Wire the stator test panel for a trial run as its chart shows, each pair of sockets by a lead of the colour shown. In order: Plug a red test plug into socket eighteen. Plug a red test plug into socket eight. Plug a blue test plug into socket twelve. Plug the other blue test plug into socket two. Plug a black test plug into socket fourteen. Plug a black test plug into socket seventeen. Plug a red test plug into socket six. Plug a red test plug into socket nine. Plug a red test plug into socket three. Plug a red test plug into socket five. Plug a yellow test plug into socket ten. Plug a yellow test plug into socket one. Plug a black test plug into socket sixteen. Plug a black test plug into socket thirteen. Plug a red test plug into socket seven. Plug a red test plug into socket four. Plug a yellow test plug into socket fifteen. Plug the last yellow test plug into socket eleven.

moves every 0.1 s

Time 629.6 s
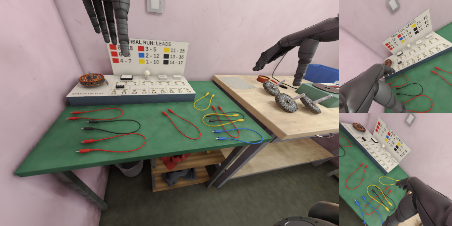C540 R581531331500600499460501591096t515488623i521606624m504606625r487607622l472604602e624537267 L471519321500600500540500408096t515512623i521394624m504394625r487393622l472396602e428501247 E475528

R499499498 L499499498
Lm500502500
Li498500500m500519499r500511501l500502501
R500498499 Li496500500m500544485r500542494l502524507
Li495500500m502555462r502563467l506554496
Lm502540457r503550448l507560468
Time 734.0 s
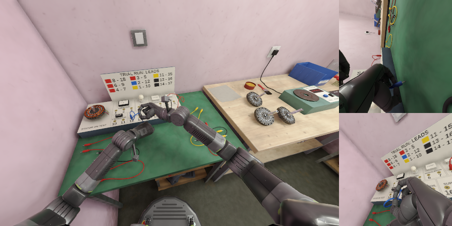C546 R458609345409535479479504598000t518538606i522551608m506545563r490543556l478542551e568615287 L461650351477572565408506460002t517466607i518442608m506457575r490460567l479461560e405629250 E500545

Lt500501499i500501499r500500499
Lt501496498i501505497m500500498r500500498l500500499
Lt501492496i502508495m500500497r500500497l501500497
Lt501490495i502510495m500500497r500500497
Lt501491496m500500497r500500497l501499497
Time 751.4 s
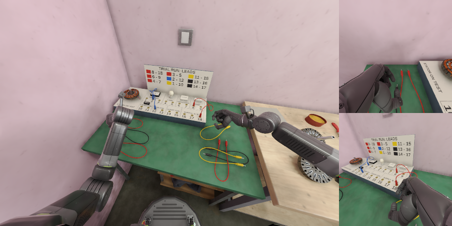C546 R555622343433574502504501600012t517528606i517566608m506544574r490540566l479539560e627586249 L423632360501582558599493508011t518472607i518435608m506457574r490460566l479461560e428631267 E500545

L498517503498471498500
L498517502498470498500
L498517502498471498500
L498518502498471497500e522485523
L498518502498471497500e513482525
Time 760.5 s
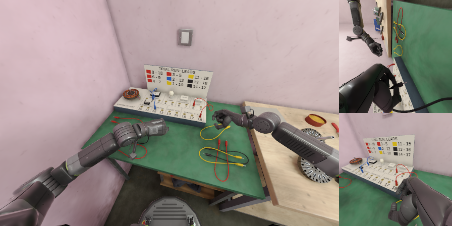C546 R555622343433574502504501600012t517528606i517566608m506544574r490540566l479539560e627586249 L485625341507559580400500509001t518465607i519444608m507455563r490457557l478458551e393613269 E500545

hold
L499499499
B500500499
B500500491
B500499475
B500498457
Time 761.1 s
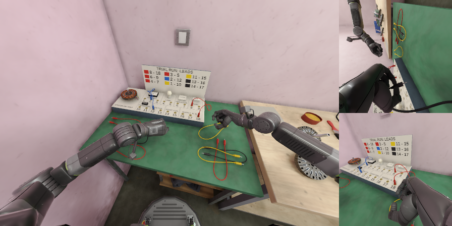C546 R555622343433574502504501600012t517528606i517566608m506544574r490540566l479539560e627586249 L485625341507559580400500509001t518465607i519444608m507455563r490457557l478458551e393613268 E500545

B500498445
B500498441
B500498445
B501499457
B501499475
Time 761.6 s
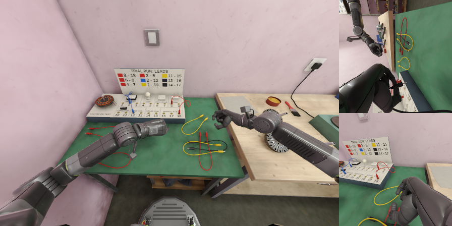C546 R555622343433574503505501600012t517528606i517566608m506544574r490540566l479539560e626586250 L485625341507559580400500509001t518465607i519444608m507455563r490457557l478458551e393613269 E500545

hold
hold
hold
hold
hold
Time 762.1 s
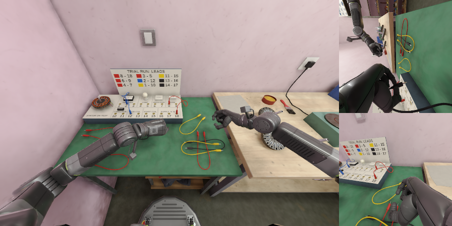C546 R555622343433574502504501600012t517528606i517566608m506544574r490540566l479539560e627586249 L485625341507559580400500509001t518465607i519444608m507455563r490457557l478458551e393613269 E500545

L491499502501494500500
L481499505503487500500
L469499509504483500500
L461498514504481500500
L459498521504481500500
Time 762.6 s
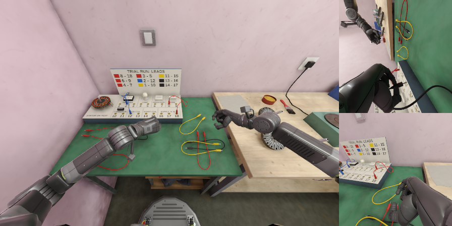C546 R555622343433574503504501600012t517528606i517566608m506544574r490540566l479539560e627586250 L472624345488555583401500485001t518466607i519444608m507455563r490457557l478458551e392616263 E500545

L463498527504481501500
L472499536505481502500t501494497i501506497r500500499
L483499542505481502500t501495497i501505497
L492500546504482502500t501494497i501506497
L498500547504481502500t500493497i501507496
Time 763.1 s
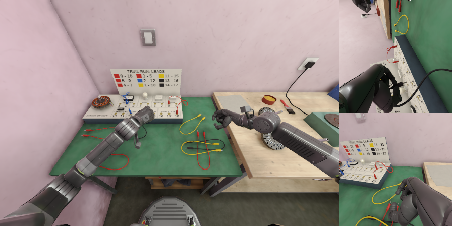C546 R555622343433574503505501600012t517528606i517566608m506544574r490540566l479539560e627586249 L461624365461549578411500455001t518465606i519444608m507455563r490457556l478459551e402621266 E500545

L498501546504481502500t500492496m500500499
L495503544504482502500t501491496i502508495
L491508536504482502500t501490495i502509494
L491514524503484502500
L493515512502490502500
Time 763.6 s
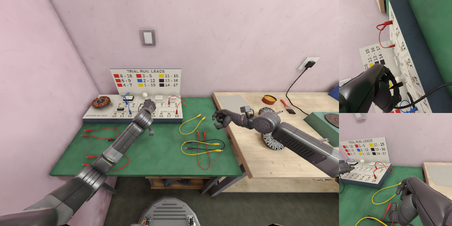C546 R555622343433574502505501600012t517528606i517566608m506544574r490540566l479539560e627586249 L457628382438543565428500431000t518465606i519444608m507455562r490457556l478459551e421624275 E500545

L496511504
L498507500t501492496i502508495
Lt500495498i501505497
Lt500496498
Lm500500501
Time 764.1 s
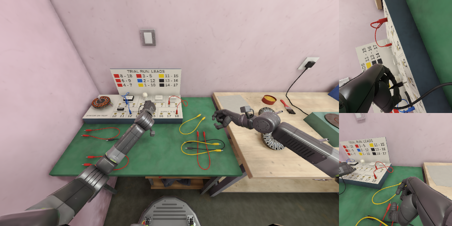C546 R555622343433574502504501600012t517528606i517566608m506544574r490540566l479539560e627586249 L456631382436542564429500430001t518465606i519444608m507455562r490457556l478459551e423625275 E500545

hold
hold
L500502500501500498500
L500505501501500497500
L500507500
L499507500
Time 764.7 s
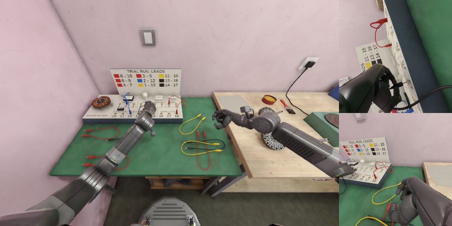C546 R555622343433574502504501600012t517528606i517566608m506544574r490540566l479539560e627586249 L457633383437543565429502430001t518466606i519444608m507455563r490457556l478459551e423626274 E500545

L499505499
L499503499
Lt501495498
Lt501494497i501506497
Lt501493497i501507496
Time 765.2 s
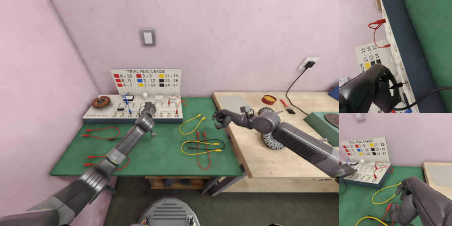C546 R555622343433574503504501600012t517528606i517566608m506544574r490540566l479539560e627586250 L457634383437543565429502430001t518466606i519444608m507455563r490457556l478459551e424626274 E500545

Lt501492497
L498501500t502491496i502508495
L498502500t502486493i503513492
L498503500t504478486i505520485m500500501r500500501
L499506499t504475483i506523482
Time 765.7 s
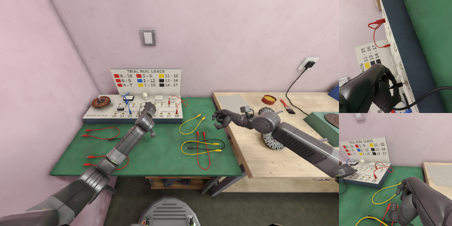C546 R555622343433574503504501600012t517528606i517566608m506544574r490540566l479539560e627586250 L456634383437543565429502430000t518465606i519444608m507455564r490457557l478459551e424626274 E500545

L498509499t504474483m500500499r500500499
L498513499r500500499
L498515499i506523481
L497519498
L497522497
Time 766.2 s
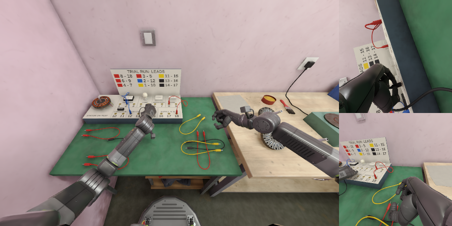C546 R555622343433574503504501600012t517528606i517566608m506544574r490540566l479539560e626586250 L456638383438542566429503430000t515464606i518444609m507455563r490457556l478459551e424627273 E500545

L496522497
L496522497
L496523497
L496522498497499500500
hold
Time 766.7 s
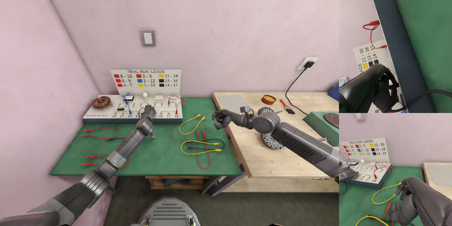C546 R555622343433574503504500600012t517528606i517566608m506544574r490540566l479539560e626586251 L456640383438542566429505430000t512463605i518443609m507455563r490457556l478459551e424628272 E500545

hold
L499507500
L500498502t507482489i505520486
L501496502t502493497i501508496
Lt499500499i500499500
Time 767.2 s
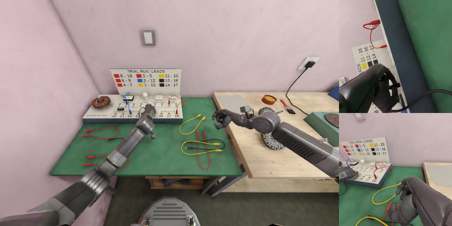C546 R555622343433574502504501600012t517528606i517566608m506544574r490540566l479539560e627586250 L457639382438544565429503430000t514464606i518444609m507455563r490457556l478459551e424627272 E500545

L500497501t499501499i500498500
Lt499501499i500497500
L499498501t499502500i500497500
Lt499505501i499493499m500500502r500501501l500501501
Lt502506502i499495499m500501506r500502504l500501504
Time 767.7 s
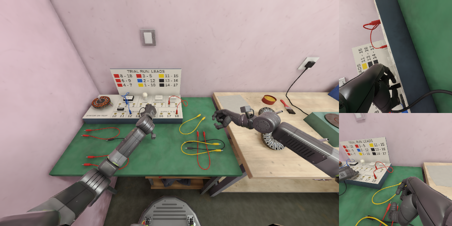C546 R555622343433574502504501600012t517528606i517566608m506544574r490540566l479539560e627586249 L457638383437543565429503430007t513469606i518437609m507456564r490458557l478459552e424627272 E500545

Lt504505501l500501503
Lt504501500m500500506r500501506l501501506
L500499499t502500499i500498499m500500506r500501505
L502496496r500500504l501501504
L506492492499500499500t501502500i500497500r500500502
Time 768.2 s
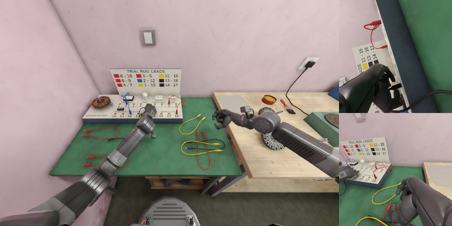C546 R555622343433574502504501600012t517528606i517566608m506544574r490540566l479539560e627586249 L457638382437544565429502429011t517472606i518434607m507456573r490460564l479461559e425627272 E500545

L509488488496497495500t500503500i499497500m500500501r500500502
L511484486492494491500e506496509
L510481484487492486500t499505500i499495500e501489517
L507479483484490482500t500503500i500497500e498485522
L502479483483489480500t500506500i500495500e498485520
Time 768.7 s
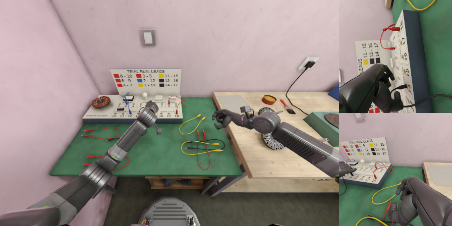C546 R555622343433574502504501600012t517528606i517566608m506544574r490540566l479539560e626586249 L462630374442567547439503421020t517478606i517429608m507456574r490460566l479461559e426624277 E500545

L498480482484489479500t500502500i500498500e496486517
L494481481485489478500t499505501i499494500e497490512
L490483481486488478500t499502500i499497500
L487485481487488477500t499506502i499494502
L484487481487488476500
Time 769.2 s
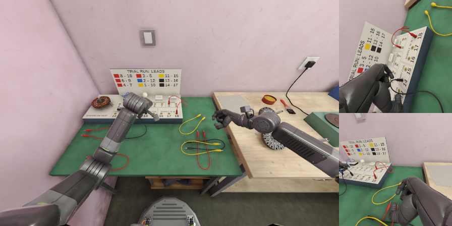C546 R555622343433574502504501600012t517528606i517566608m506544574r490540566l479539560e627586249 L459623364467593518456502410030t516484608i516422609m507456574r490460566l479461559e425620282 E500545

L482490481488489476500
L480491481490489476500t500498499i500502498
L479493482491489475500t500494500i500505499r500500499e488504490
L479494482491488475500t500498499i500502499r499500500e484504488
L478495482492488475500t500499500r500500501
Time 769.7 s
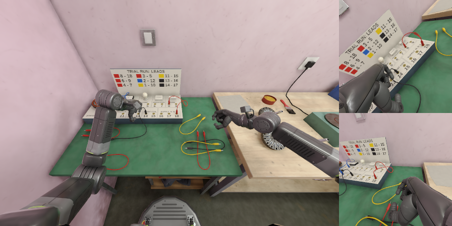C546 R555622343433574502504501600012t517528606i517566608m506544574r490540566l479539560e627586249 L451620354507600499475501403027t515483608i516423608m507456574r490460566l479461559e422623278 E500545

L478497482494489475500t501492497i501508497m500500498r500500498l500500499
L478498482495489474500t501500499i501503499m500500501r501500500l500500501
L478499482496489474500t501497499i500505500
L478502482497489474500t501499500i500503501r500500501l500500501
L479504483498489475500t501495500i501504501e495513470
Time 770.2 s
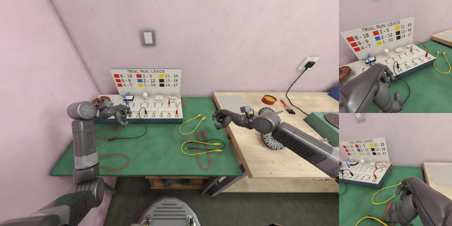C546 R555622343433574502504501600012t517528606i517566608m506544574r490540566l479539560e627586249 L443620346550587498494501400019t517478606i517430608m507457575r490460566l479461560e422629267 E500545

L482507486498490478500t500498500i500505500e495512471
L486508490499492482500t500497500i500503500
L492507495500496489500t500497500i500502500
L497504498t501497500
Lt500498499i500504499m500500499l501500499
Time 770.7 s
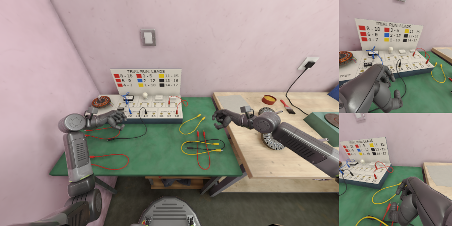C546 R555622343433574503504501600012t517528606i517566608m506544574r490540566l479539560e627586250 L439622343567574502503500400013t517473606i517434608m507456575r490460566l478461560e422634257 E500545

Lt501493497i502509496m500500497r500500497l501500497
Lt500499500i500501500m499500500r499500500l501500500
Li499496501r500500501l500500501
Lm500500502
hold
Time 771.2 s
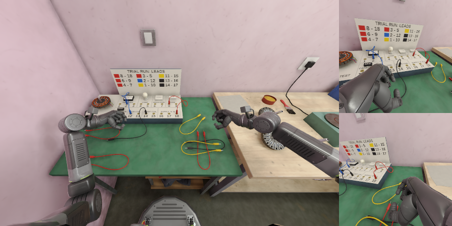C546 R555622343433574503504501600012t517528606i517566608m506544574r490540566l479539560e627586250 L439622343567574502503500400011t517471606i517434607m506457574r490460566l479461560e422634257 E500545

hold
L499500501
hold
L499500500
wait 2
B498502505
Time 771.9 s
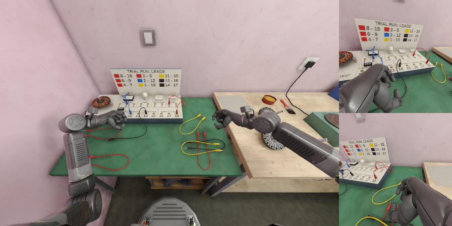C546 R555622343433574502504501600012t517528606i517566608m506544574r490540566l479539560e627586249 L439622343567574502503500400011t517472606i517434607m506457575r490460566l479461560e422633257 E500545

B491508519
B482517537
B474523551
B471526557
B472525556
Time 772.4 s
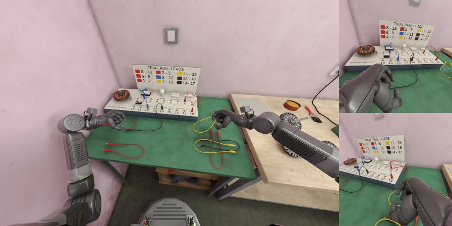C546 R555622342433574502504501600012t517528606i517566608m506544574r490540566l479539560e627585249 L438623342567574502503500400011t517472606i517434607m506457575r490460566l479461560e421633256 E500545

B478520545
B486512529
hold
hold
hold
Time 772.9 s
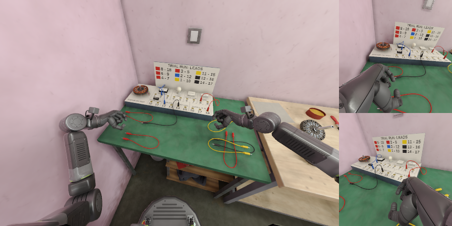C546 R556622343433574503505501600012t517528606i517566608m506544574r490540566l479539560e627586250 L439622343567574502503500400011t517472606i517434607m506457575r490460566l479461560e422634258 E500545

hold
hold
hold
hold
hold
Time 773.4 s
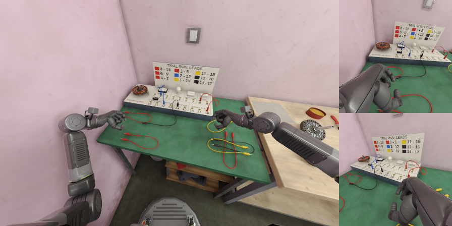C546 R555622343433574503504501600012t517528606i517566608m506544574r490540566l479539560e627586250 L439622343567574502503500400011t517472606i517434607m506457575r490460566l479461560e422633257 E500545

hold
R491500502500500499500
R481500505500500498500
R467501508500499497500
R458503511500499497500
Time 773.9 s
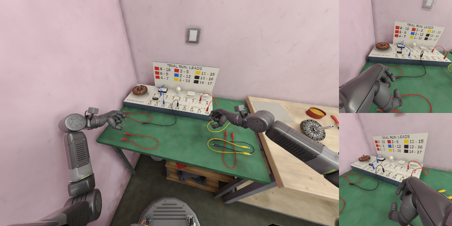C546 R549623345435576502504501600012t517528606i517566608m506544574r490540566l479539560e624590254 L439622343567574502503500400011t517472606i517434607m506457575r490460566l479461560e421634257 E500545

R448505513500499497500
R443506515500500497500
R441507515500500497500
R441508515500500497500
R440509515501499497500
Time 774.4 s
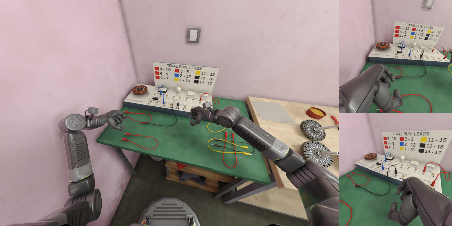C546 R522626352438579501503501600012t517528606i517566608m506544574r490540566l479539560e606604271 L439622343567574502503500400011t517472606i517434607m506457575r490460566l479461560e422633257 E500545

R441509515501499497500
R441510515500500497500e451512531
R442511515500500497500
R443513515501500497500
R443514515501499497500
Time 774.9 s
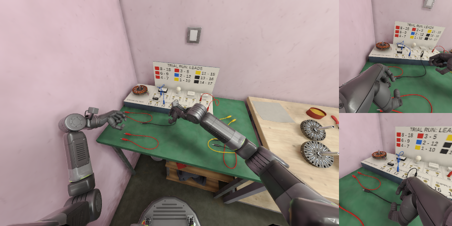C546 R493632360442582500502501600012t517528606i517566608m506544574r490540566l479539560e581610286 L439622343567574502503500400011t517472606i517434607m506457575r490460566l479461560e422633257 E500545

R443515514
R444517514500500498500
R445520514500500497500e445495513
R448523513501500497500e446492511
R457525511501500497500e454490508
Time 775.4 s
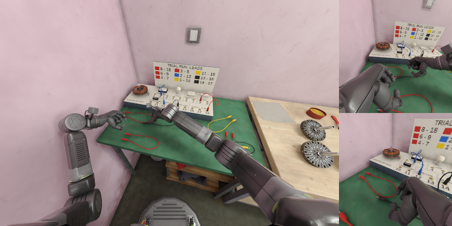C546 R466642367446584500500501600012t517528606i517566608m506544574r490540566l479539560e554609294 L439623343567574502503500400011t517472606i517434607m506457575r490460566l479461560e422633257 E500545

R468525508501500497500e464488507
R482521505e479487507
R492516502500500498500e489488507
R499510501e496492505
R501504500e499495504
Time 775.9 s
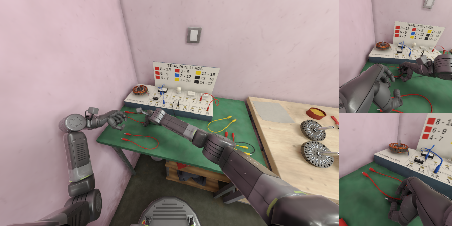C546 R456652370450587500500501600012t517528606i517566608m506544574r490540566l479539560e544604297 L439623343567574502503500400011t517472606i517434607m506457575r490460566l479461560e422634257 E500545

R501501499e500497502
hold
hold
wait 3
R502498499
hold
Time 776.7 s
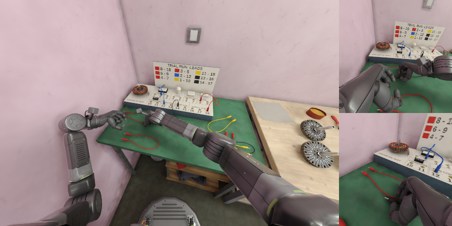C546 R456653370450587500500501600012t517528606i517566608m506544574r490540566l479539560e544603298 L439623343567574502503500400011t517472606i517434607m506457575r490460566l479461560e422633257 E500545

hold
R501499499
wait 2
R500505499501501500500e498499500
R500511499501502500500e496497501
R500512499501502500500e496497502
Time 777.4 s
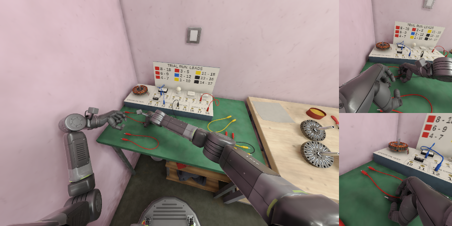C546 R456655370450587501501500600012t517528606i517566608m506544574r490540566l479539560e543603298 L439623343567574502503500400011t517472606i517434607m506457575r490460566l479461560e422633257 E500545

R500509499t500503500i500497500e497497502
R500505499t500505500i501495500e498497502
Ri501495500e499495503
R501501499i500495500
R501501499i500495500e500496503
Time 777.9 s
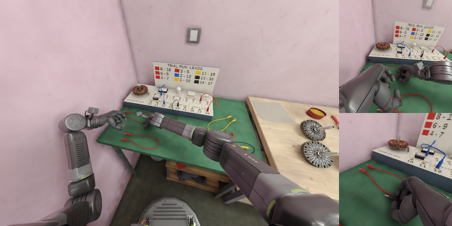C546 R456658370450587502502499600005t517532606i518561608m506544574r490540566l479539560e543601299 L439623343567574502503500400011t517472606i517434607m506457575r490460566l479461560e422633257 E500545

R501502499t500502500i500495500e500495503
Rt500502500i500496501e500495503
Rt500499500i500500501
R501502498t501503498i501496498m500500499r500500499l500500499
Rt501507496i501493496m500500497r500500497l501500497
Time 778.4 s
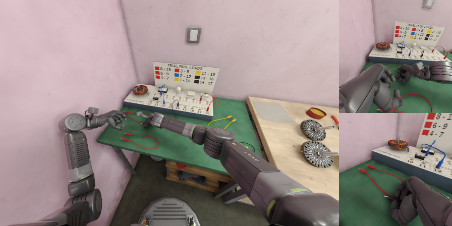C546 R456658371450587502502499600003t518533606i519557607m506544574r490540566l479539559e543599300 L439622343567574502503500400011t517472606i517434607m506457575r490460566l479461560e422633257 E500545

Rt501510496i502491496
Rm500500497r500500497l501501497
R501500497m500500497r500500497l501500497
R500496497t500508496m500500497r500500497l500500498
R501491498i500491495m500500497r500500497l500500498
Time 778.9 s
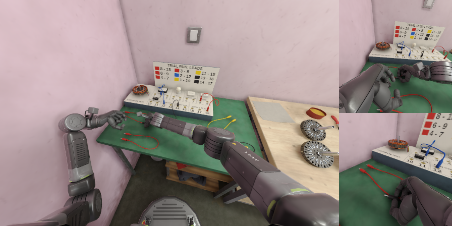C546 R456658370450587502502499600000t518535606i520557608m506544569r490540561l479539555e543599300 L439622343567574502503500400011t517472606i517434607m506457575r490460566l479461560e422633257 E500545

R502484499t500509496i500491495m500500497r500500497l500500498
R505477500500499498500m500500497l500501498e509484509
R510469500500496493500m500500497r500501498l500501498e510474514
R517463502500492486500m500500497e512466516
R528459503501489480500e514462517
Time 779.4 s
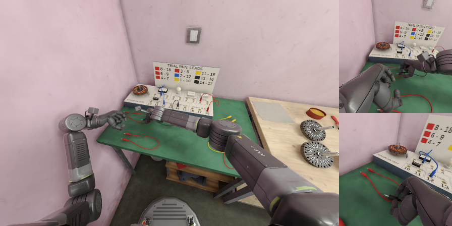C546 R460647371458591499497499600000t518536606i519557608m507544564r490541558l479541552e548591305 L439623343567574502503500400011t517472606i517434607m506457575r490460566l479461560e422634257 E500545

R538459505502487475500m500501499r499501499l500501499
R546465505504486474500
R551472506505485474500
R555478507506485474500r500502499
R556483507507486475500e527473503
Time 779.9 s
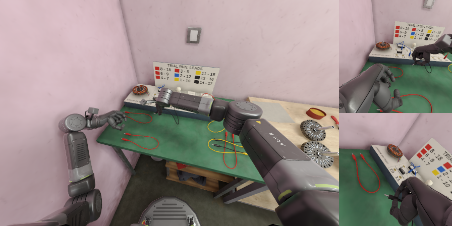C546 R484631374500600501473499596000t518536606i519557608m506545563r490542556l478542551e559574310 L439623343567574502503500400011t517472606i517434607m506457575r490460566l479461560e422634257 E500545

R557487507508486475500
R557490507509486475500
R557492508511486476500
R557495508512486477500e532485494
R557496508513486478500
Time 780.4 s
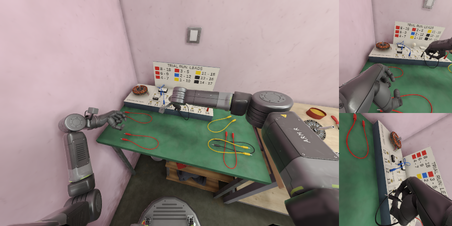C546 R513627379538590523451499587000t518536606i519557608m506545563r490543556l478542551e574565309 L439623343567574502503500400011t517472606i517434607m506457575r490460566l479461560e422633257 E500545

R557497509514486478500
R557499510515486479500
R556500512517486479500e533498486
R553501513518486480500
R546504513517487482500
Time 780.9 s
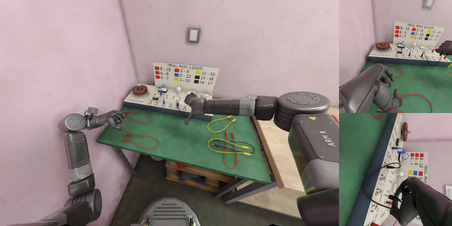C546 R541625386557561555431500572000t518536606i519557608m506545563r490543556l478542551e591562302 L439622343567574502503500400011t517472606i517434607m506457575r490460566l479461560e422633257 E500545

R534510512515489486500
R522513509511492490500
R511513505506495495500
R505508502
R501504500501500500500
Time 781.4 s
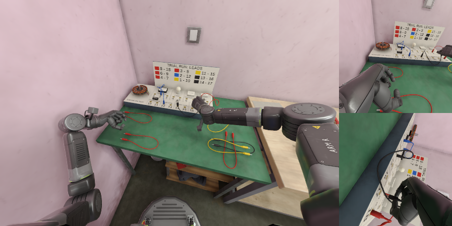C546 R552630390557543570422500563000t518536606i519557608m506545563r490543556l478542551e596569298 L439622343567574502503500400011t517472606i517434607m506457575r490460566l479461560e422633257 E500545

R500501500
hold
hold
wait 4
R499499499
hold
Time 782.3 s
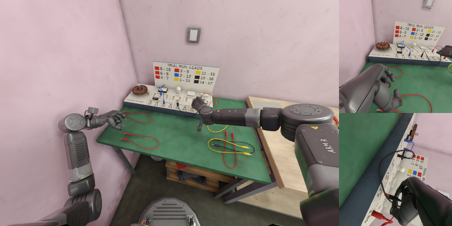C546 R552631391557543570423500563000t518536606i519557608m506545563r490543556l478542551e596569298 L439622343567574502503500400011t517472606i517434607m506457575r490460566l479461560e422633257 E500545

hold
hold
R500503500501500502500
R500507501501500504500
R500510501e498505500
R500508500
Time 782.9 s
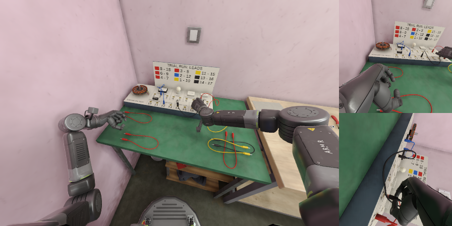C546 R552634391556544570423497564000t518536606i519557608m506545563r490543556l478542551e595571298 L439622343567574502503500400011t517472606i517434607m506457575r490460566l479461560e422633257 E500545

R500505499
R499503499
hold
hold
hold
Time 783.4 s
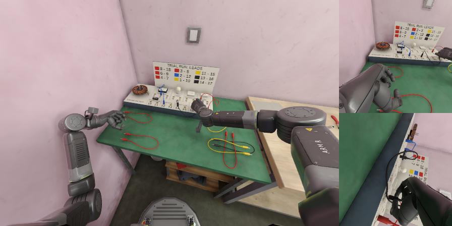C546 R551635391556544570423497563000t517536606i518557608m506545563r490543556l478542551e595572299 L439622343567574502503500400011t517472606i517434607m506457575r490460566l479461560e422633257 E500545

hold
R500496499
R500493499
R501492499
R500494498
